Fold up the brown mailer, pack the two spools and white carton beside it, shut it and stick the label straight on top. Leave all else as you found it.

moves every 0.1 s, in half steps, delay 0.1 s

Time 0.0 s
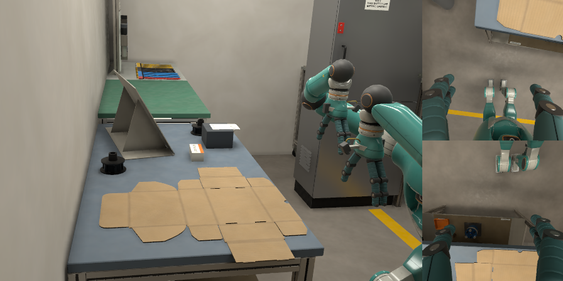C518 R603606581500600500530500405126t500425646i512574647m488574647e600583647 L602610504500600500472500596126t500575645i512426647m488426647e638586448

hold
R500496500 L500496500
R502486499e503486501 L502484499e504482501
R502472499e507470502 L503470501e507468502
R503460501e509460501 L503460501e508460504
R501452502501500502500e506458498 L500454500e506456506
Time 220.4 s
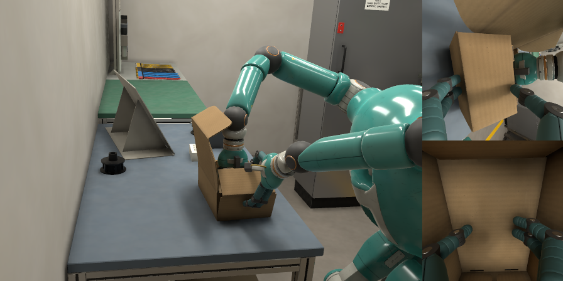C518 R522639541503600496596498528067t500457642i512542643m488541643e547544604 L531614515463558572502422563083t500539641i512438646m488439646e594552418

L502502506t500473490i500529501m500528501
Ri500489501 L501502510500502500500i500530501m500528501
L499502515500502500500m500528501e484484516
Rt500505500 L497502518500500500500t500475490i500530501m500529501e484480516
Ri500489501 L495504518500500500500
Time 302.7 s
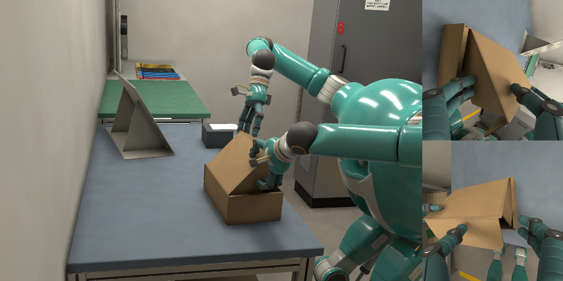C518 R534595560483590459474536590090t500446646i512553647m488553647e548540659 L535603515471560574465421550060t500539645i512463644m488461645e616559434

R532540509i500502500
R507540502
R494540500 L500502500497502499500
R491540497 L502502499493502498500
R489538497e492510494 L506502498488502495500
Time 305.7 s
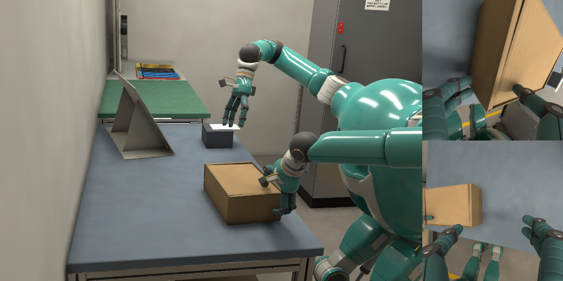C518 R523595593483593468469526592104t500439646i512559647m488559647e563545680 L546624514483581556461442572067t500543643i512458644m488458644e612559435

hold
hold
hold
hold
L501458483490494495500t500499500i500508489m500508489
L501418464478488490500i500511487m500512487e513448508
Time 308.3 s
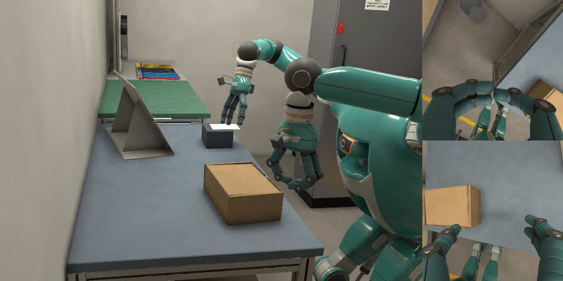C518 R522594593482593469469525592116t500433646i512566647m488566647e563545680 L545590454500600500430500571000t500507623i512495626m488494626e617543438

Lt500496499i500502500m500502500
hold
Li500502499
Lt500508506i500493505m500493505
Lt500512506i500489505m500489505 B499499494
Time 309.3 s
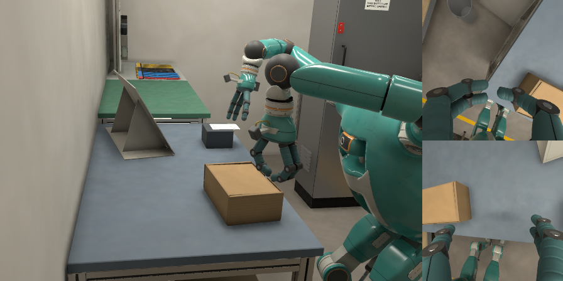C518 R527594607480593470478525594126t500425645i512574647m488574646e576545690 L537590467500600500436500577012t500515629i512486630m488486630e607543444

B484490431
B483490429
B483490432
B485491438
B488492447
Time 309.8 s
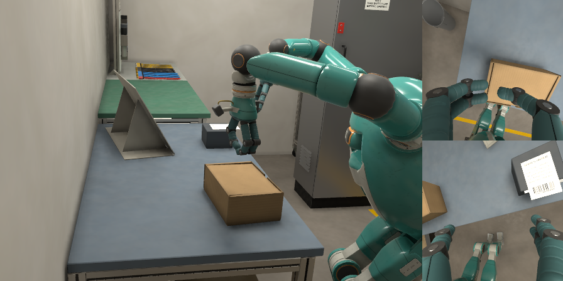C518 R551594648472593477505525597126t500425645i512574647m488574646e617546712 L521590511500600500461500592013t500516629i512485631m488485630e584543466

B491494458
B494496473
B497498488
hold
hold
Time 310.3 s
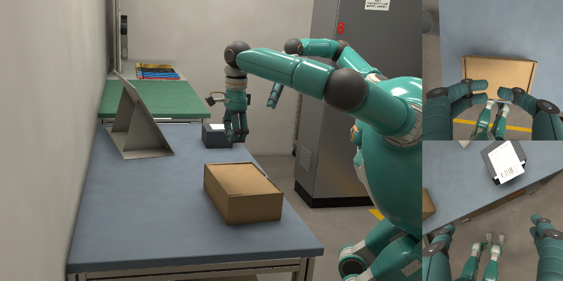C518 R563594661470593480516525595126t500425645i512574647m488574646e640546719 L518590529500600500471500596013t500516629i512485631m488485630e574543480

hold
hold
hold
R490506507492512502500t500508500i500493500m500493500
R479514513485526505500t500513500i500488500m500487500
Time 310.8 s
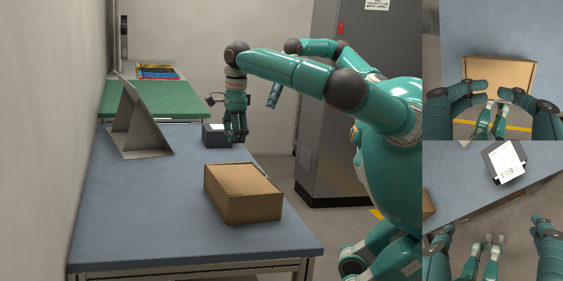C518 R562594661469593480516526595126t500425645i512574647m488574646e639545719 L518590528500600500471500596013t500516629i512485631m488485630e574543480

R476516516483532507500t500512500i500488500m500488500
R476516518483532507500t500509500i500489500m500489500
R476514516483530507500t500507500i500489500m500488500
R476516516483530507500t500506500i500489500m500488500
R476516516483530507500t500506500i500489500m500488500
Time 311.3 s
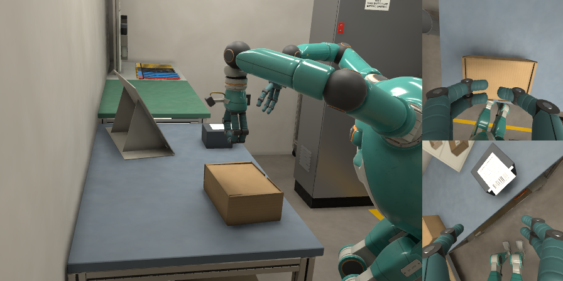C518 R555598666457587476540542581097t500441646i512556647m488555647e643548720 L518590528500600500471500596013t500516629i512485631m488485630e574543480

R476516516483530505500t500506500i500489500m500488500
R476514516483530505500t500507500i500489500m500488500
R476514516483532507500t500508500i500489500m500488500
R476516516483532507500t500509500i500488500m500488500
R475516514483530507500t500509500i500488500m500488500
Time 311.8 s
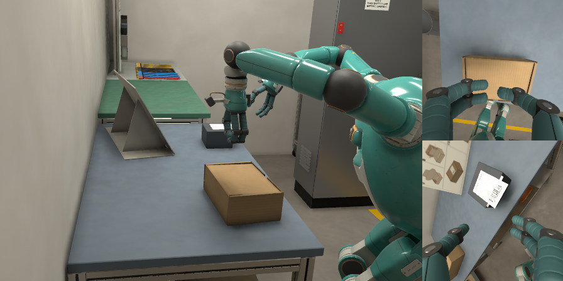C518 R548603670445581477558556559070t500451646i512540647m488537647e645550721 L518590528500600500471500596013t500516629i512485631m488485630e574543480

R475514514483530507500t500509500i500488500m500495500
R475514514483530507500t500509500i500495500m500495500
R476516516483530507500t500512500i500495500m500497500
R476516516483532507500t500512500
R476516516483532507500t500506499i500493499m500494499
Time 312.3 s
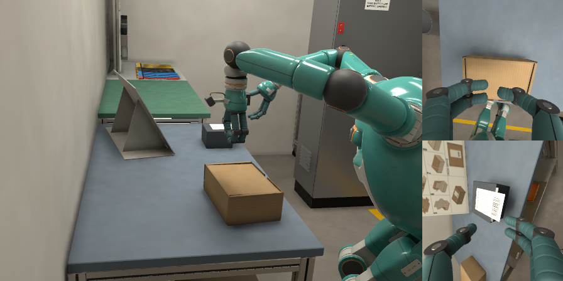C518 R541607674434573482567567530045t500466646i512528647m488528647e644552722 L518590528500600500471500596013t500516629i512485631m488485630e574543480

R477514514483528507500t500503500i500499500m500499500e489500497
R485508507490518503500t500502500
Ri500502500
Rt500502500
hold
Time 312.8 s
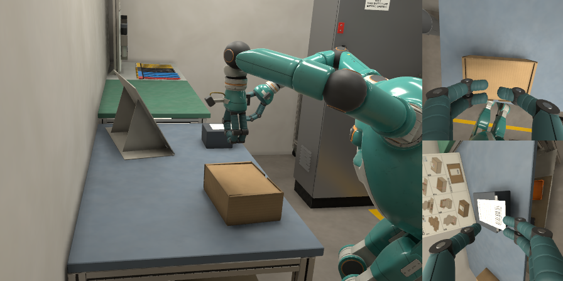C518 R537609677429570487569572512037t500471646i512526647m488526647e642553722 L518590528500600500471500596013t500516629i512485631m488485630e574544480

R501504502499500503500
R508526506498500513500
R516550505497500524500
R511554503496500527500
R497548499496498527500e503538510
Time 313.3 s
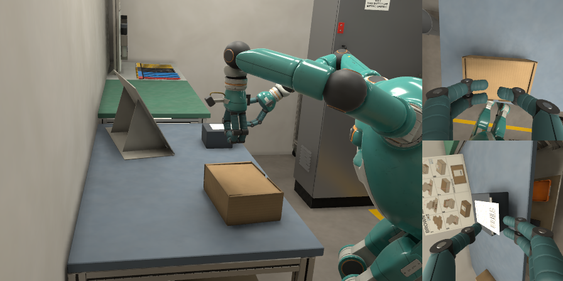C518 R539616677422561486560580511037t500472646i512526647m488526647e645555723 L518590528500600500471500596013t500516629i512485631m488485630e574544480

R486538494497498522500e492542509
R475522493e477532501
R468508493t500505500i500495500m500495500e472522498
R475500495e484518501
R485498499t500505500i500495500m500495500e492510501
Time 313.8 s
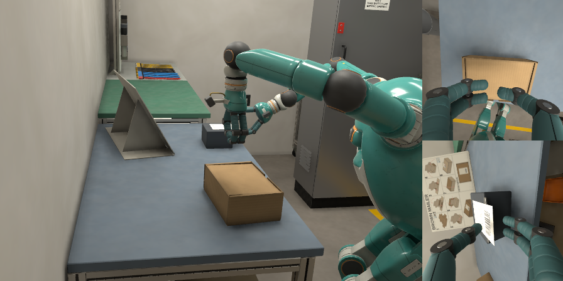C518 R534623676415550484549586509036t500473646i512526647m488526647e642564724 L518590528500600500471500596013t500516629i512485631m488485630e574544480

Rt500505500i500495500m500495500e493504498
Rt500505500i500495500m500495500
R500498500t500505500i500495500m500495500
Rt500505500i500495500m500495500
Rt500505500i500495500m500495500
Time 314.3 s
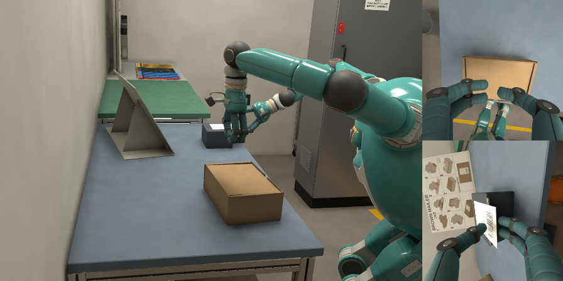C518 R532622676415550485549586509018t500482646i512517647m488517647e640565724 L518590528500600500471500596013t500516629i512485631m488485630e574544480

Rt500505500i500495500m500495500
Rt500505500i500495500m500495500
Rt500505500i500495500m500494500
Rt500505500i500495500m500494500
Rt500505500i500495500m500494500
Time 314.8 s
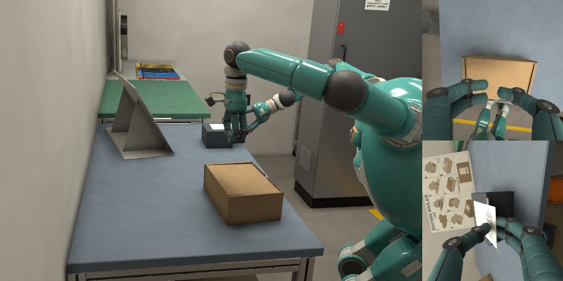C518 R532622676415550485549586509004t500489646i512510647m488510647e640565724 L518590528500600500471500596013t500516629i512485631m488485630e574544480

Rt500505500i500495500m500495500
Rt500503499i500498499m500497499
Rt500507496i500495497m500494497
R498494501t500511493i500491495m500491495
R494480500t500512493m500491495
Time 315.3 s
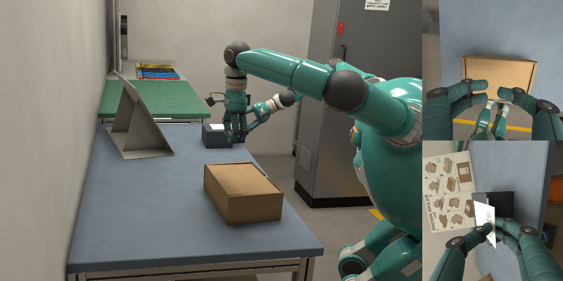C518 R532622676415550485549586509000t500492645i512507646m488507647e640565724 L518590528500600500471500596013t500516629i512485631m488485630e574544480

R491470499t500512494i500491496m500491496
R491466499i500492497
R493464498
R496464499
R498464501
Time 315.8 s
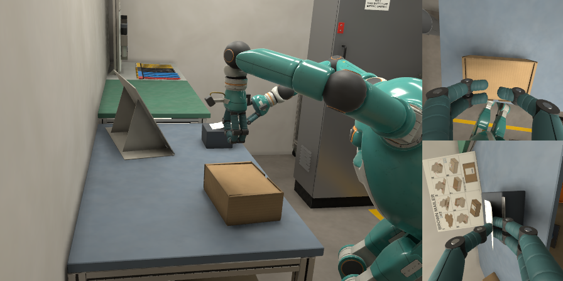C518 R530614675415550485550586509000t500493645i512506646m488505646e640562723 L518590528500600500471500596013t500516629i512485631m488485630e574544480

R496466499498500501500
R493466498
R493464498
R497464499
R502464499
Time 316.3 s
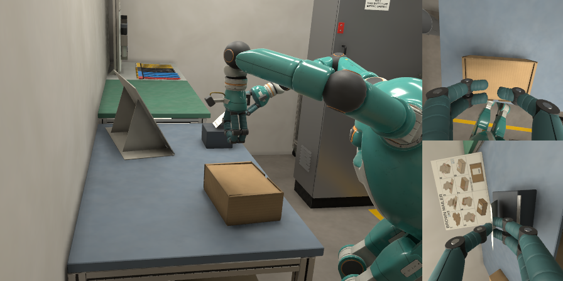C518 R529604675415550484549587509000t500493645i512506646m488505646e641559723 L518590528500600500471500596013t500516629i512485631m488485630e574544480

R503472501
R503486501
hold
R500500500
hold
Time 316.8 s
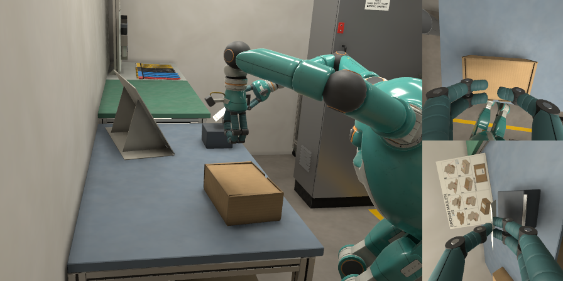C518 R530599675415550484549587509000t500493645i512506646m488505646e643557723 L518590528500600500471500596013t500516629i512485631m488485630e574544480

hold
hold
R499500498
hold
hold
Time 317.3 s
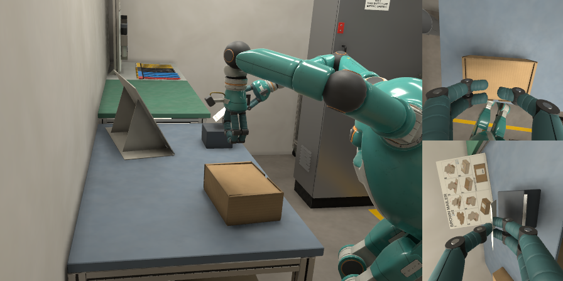C518 R529599675415550484549587509000t500493645i512506646m488505646e643557723 L518590528500600500471500596013t500516629i512485631m488485630e574544480

hold
R502496455500498500500
R503494411
R503492392e432504484
R505492391500498500500
R506492393
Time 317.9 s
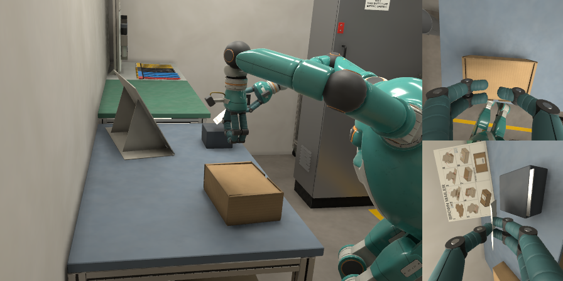C518 R530598660415550484549586509000t500493645i512506646m488505646e633559721 L518590528500600500471500596013t500516629i512485631m488485630e574544480

R506496395502498499500
R504496394e410508455
R504500394501498502500e411502446
R504502394501496502500
R504502396
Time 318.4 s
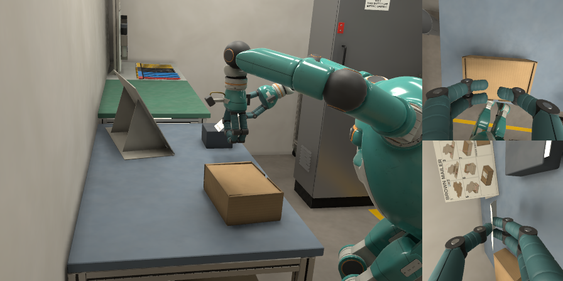C518 R531597631415550482549587510000t500493645i512506646m488505646e610561710 L518590528500600500471500596013t500516629i512485631m488485630e574543480

R504502396500498500500e419506419
R504502394500498500500e425500410
R504504394e432502404
R504506396500498500500e440508404
R504502396e449504399
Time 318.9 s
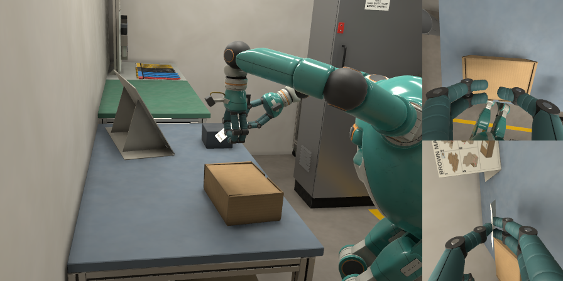C518 R532598604416550480549587511000t500493645i512506646m488505646e588563687 L518590528500600500471500596013t500516629i512485631m488485630e574543480

R504502396501498502500e457504398
R504500394501496502500e467502395
R504504396e475504395
R504502396e482502399
R506504395500498500500e490502396
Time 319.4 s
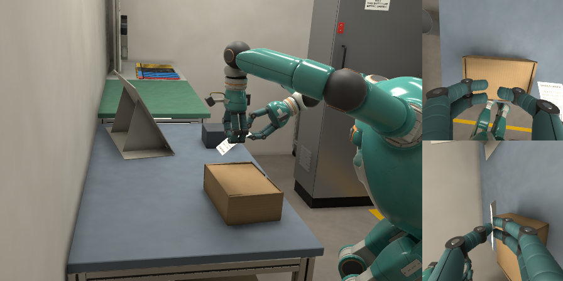C518 R533599572416550479549587512000t500493645i512506646m488505646e577564659 L518590528500600500471500596013t500516629i512485631m488485630e574543480

R506502395e497504398
R504502396499496503500e504506400
R504500396e511504402
R504502402e517500409
R504500440500498500500e513502441
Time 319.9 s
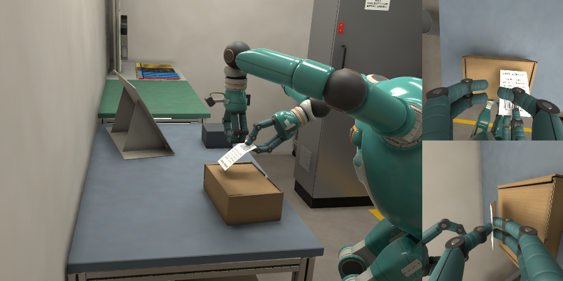C518 R535600544416550477548587513000t500493645i512506646m488505646e576565631 L518590528500600500471500596013t500516629i512485631m488485630e574544480

R502500480e504500486
Re499504503
hold
hold
R501514502 L504520505
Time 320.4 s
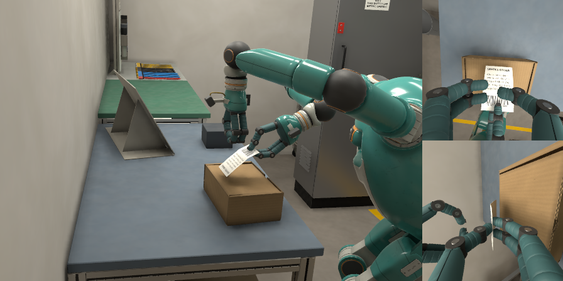C518 R535600536417550477548586513000t500493645i512506646m488505646e578565624 L518590528500600500471500596013t500516629i512485631m488485630e574544480

R503528503 L506544511500502500500
R507534502 L504554513
R509530503 L505550515
R512530505 L507550515500502500500
R514530506 L506550513
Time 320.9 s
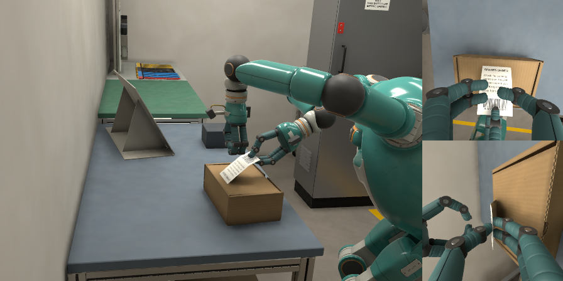C518 R536605536417550477548587513000t500493645i512506646m488505646e578569624 L519599531500600500472500596013t500516629i512485631m488485630e573546480

R514530504 L506550513
R512526505 L504550513
R509518501 L503544510501502502500e496506501
R503506501 L503538503e496506501
R500500500 L500532500e496506501
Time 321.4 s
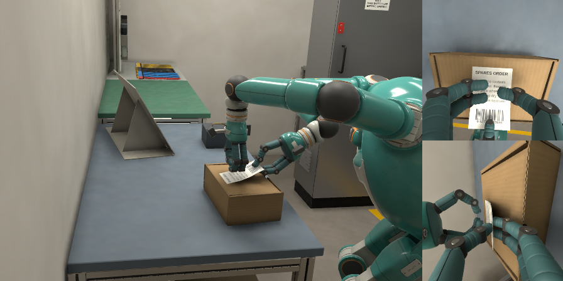C518 R540613537417550477548587513000t500493645i512506646m488505646e577573624 L520614534500600500473500596013t500516629i512485631m488485630e571550480

L499530498
L500526500
L502522499
L503518501m500499502
Lt500500501i500500501m500499503
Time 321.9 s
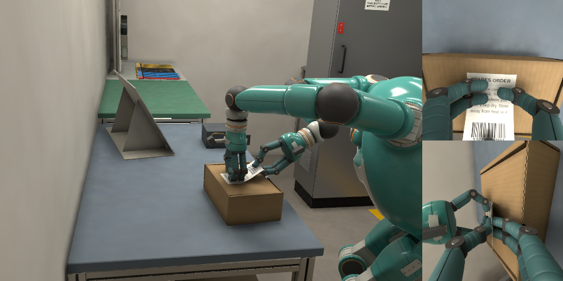C518 R540613537417550477548587513000t500493645i512506646m488505646e577573624 L520620534499600500473500596013t500516629i512485630m488486628e571551480

hold
L502516499m500499504
Rt500509496i500495498m500494497 Li500500502
R500496500t500503498i500498499m500498499 Lt500501502m500498505
R500492500t500499500i500501500m500501500
